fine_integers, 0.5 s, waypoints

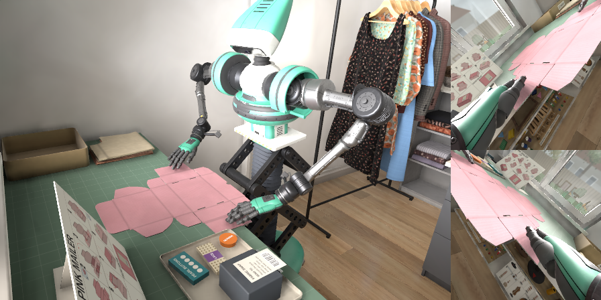R 284 -197 745, 21 9 -97, 89 39 23, 21, tips 55 104 74, 30 137 103, 8 143 112, -15 139 104, -40 123 85. L 296 314 741, 22 -10 -97, -87 43 -24, 21, tips 55 -104 74, 26 -137 103, 4 -144 111, -18 -139 103, -39 -121 88. Base. Camera 943 1074 1440, -52 -76 -39, -83 55 3
28363,-19704,74518,16369,25143,2933,2121,5507,10364,7404,3001,13693,10315,752,14278,11186,-1471,13877,10351,-4003,12283,8528,29580,31390,74095,-15755,25396,-3031,2130,5541,-10405,7434,2606,-13709,10295,424,-14361,11148,-1758,-13926,10295,-3949,-12069,8808,0,0,0

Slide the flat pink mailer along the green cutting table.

28256,-19687,75205,16321,25307,2742,2792,5507,10360,7409,2687,14198,9812,461,15347,10169,-1759,14516,9727,-4010,12283,8526,29578,31456,74785,-15846,25445,-2909,2842,5481,-10384,7432,2700,-14313,9706,394,-15295,10266,-1770,-14500,9744,-4080,-12215,8570,1,7,0
